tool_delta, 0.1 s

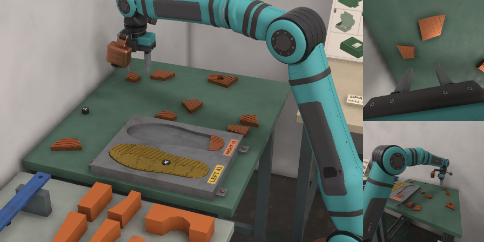R -145 861 1736, 1 100 2, 93 0 -36, 53. Camera 930, 0 52 85, 100 1 0

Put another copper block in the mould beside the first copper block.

R530461513501498503500
